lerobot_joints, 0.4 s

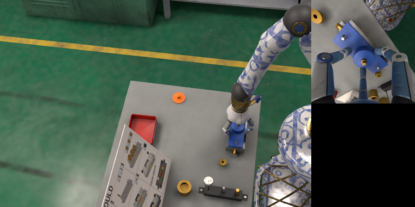R joints 33 34 33 134 -47 25 -66, 383 -18 68, -1 0 -100, -28 96 0, 64, tips 0 -40 147, 35 20 147, -35 20 146. Torso joints 582. Base. Camera 417 793 1558, 17 -50 -85, -98 -19 -9
{"j1.pos": 33.1, "j2.pos": 34.0, "j3.pos": 33.4, "j4.pos": 133.8, "j5.pos": -47.3, "j6.pos": 24.8, "j7.pos": -66.0, "grip.pos": 45, "thumb_x.pos": 0.0, "thumb_y.pos": -39.6, "thumb_z.pos": 146.6, "index_x.pos": 34.6, "index_y.pos": 20.1, "index_z.pos": 146.9, "middle_x.pos": -34.8, "middle_y.pos": 20.0, "middle_z.pos": 146.3, "t1.pos": 582.0, "forward.pos": 0.0, "left.pos": 0.0, "turn_left.pos": 0.0}

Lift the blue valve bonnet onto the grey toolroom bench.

{"j1.pos": 32.4, "j2.pos": 34.4, "j3.pos": 32.5, "j4.pos": 133.8, "j5.pos": -48.1, "j6.pos": 24.2, "j7.pos": -65.3, "grip.pos": 45, "thumb_x.pos": 0.0, "thumb_y.pos": -39.3, "thumb_z.pos": 146.6, "index_x.pos": 34.4, "index_y.pos": 19.8, "index_z.pos": 146.9, "middle_x.pos": -34.9, "middle_y.pos": 19.8, "middle_z.pos": 147.1, "t1.pos": 582.0, "forward.pos": 0.0, "left.pos": 0.0, "turn_left.pos": 0.0}
